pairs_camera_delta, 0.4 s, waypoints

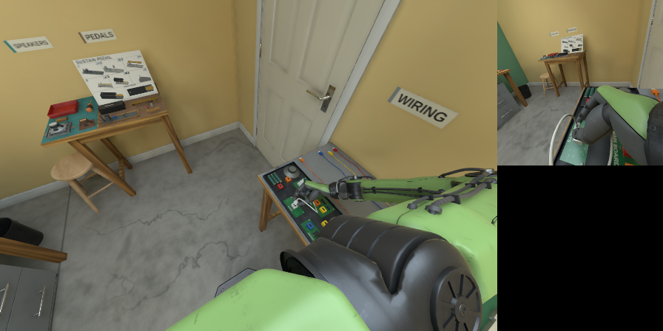R 207 149 699, -59 71 38, -49 -69 54, 3, tips 15 34 125, 17 60 126, 7 45 63, -10 43 56. Base. Head -29 52. Camera 696, 0 -62 -78

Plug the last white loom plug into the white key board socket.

position x=+0 y=+4 z=+4 rotation rx=-0.2 ry=+1.9 rz=+1.0 grip=-3 thumb thumb_x=+1 thumb_y=+13 thumb_z=-4 index index_x=+1 index_y=-14 index_z=-5 middle middle_x=+0 middle_y=+0 middle_z=+1 ring ring_x=+0 ring_y=+0 ring_z=+0 | base forward=+0 left=+0 turn_left=+0.0
